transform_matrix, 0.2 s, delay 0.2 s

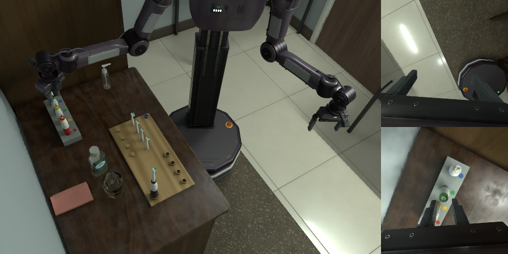R 257 -696 154, -7 -12 -99, -86 51 0, 30. L 375 456 107, 0 0 -100, 0 -100 0, 110. Base. Camera 1217 -239 1256, -59 8 -80, 4 100 7
right matrix: -0.505 -0.860 -0.070 0.257 -0.852 0.509 -0.120 -0.696 0.139 -0.001 -0.990 0.154; gripper: 0.030
left matrix: 1.000 0.000 -0.002 0.375 0.000 -1.000 0.001 0.456 -0.002 -0.001 -1.000 0.107; gripper: 0.110
base: 0.000 0.000 0.000

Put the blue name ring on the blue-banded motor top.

right matrix: -0.372 -0.923 -0.094 0.255 -0.897 0.384 -0.219 -0.609 0.238 0.003 -0.971 0.156
left matrix: 1.000 0.000 -0.001 0.375 0.000 -1.000 -0.001 0.456 -0.001 0.001 -1.000 0.106
